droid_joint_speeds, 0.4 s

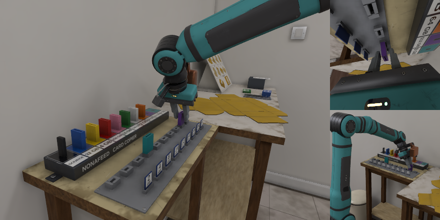R joints 2 2 113 -33 67 101, 642 -132 46, 1 -50 -87, 100 1 0, 25. Camera 415 482 258, 41 -87 -29, -90 -44 4

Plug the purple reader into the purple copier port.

[0.00, 0.00, -0.01, 0.00, 0.01, -0.01, 1.00]
